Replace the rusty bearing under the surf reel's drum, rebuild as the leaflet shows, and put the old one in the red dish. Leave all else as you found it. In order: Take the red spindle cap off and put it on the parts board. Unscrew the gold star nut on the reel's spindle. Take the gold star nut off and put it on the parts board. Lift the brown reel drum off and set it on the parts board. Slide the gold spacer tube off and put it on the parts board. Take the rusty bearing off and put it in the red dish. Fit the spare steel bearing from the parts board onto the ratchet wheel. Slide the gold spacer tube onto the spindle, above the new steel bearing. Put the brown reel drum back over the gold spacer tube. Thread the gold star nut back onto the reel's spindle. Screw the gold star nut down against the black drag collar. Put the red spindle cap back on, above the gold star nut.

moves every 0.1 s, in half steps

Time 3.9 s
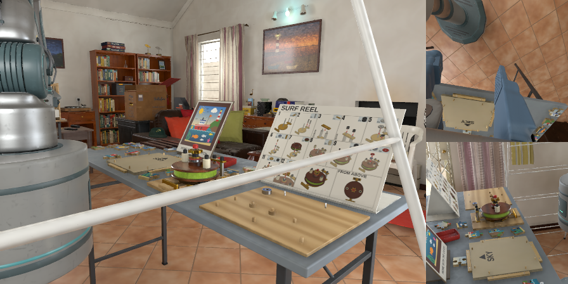C510 R343548528500600501441499581090e365409472

R500498497
E490501
E465504
E431508
E399512
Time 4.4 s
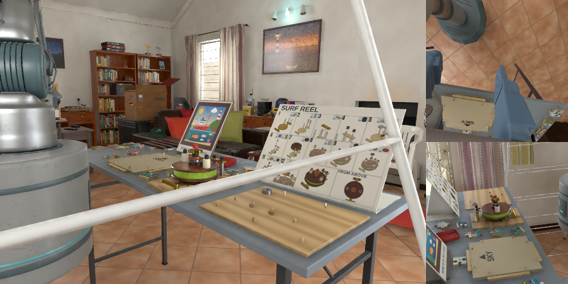C510 R343548528500600500441500581090e365409472

E379515
E377515
E394513
E427509
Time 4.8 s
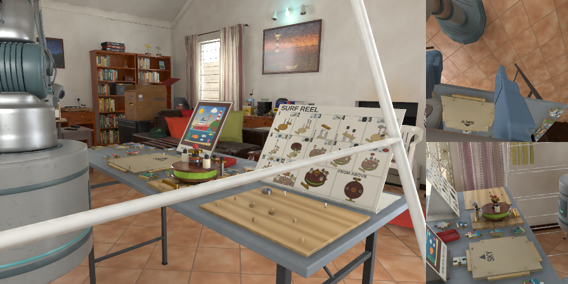C510 R343548528500600500441500581090e365409472

hold
hold
hold
hold
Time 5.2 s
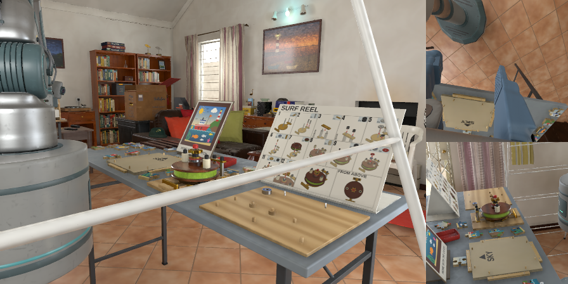C510 R343548528500600500441500581090e365409472

hold
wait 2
B503506500
B510518500
B517530500
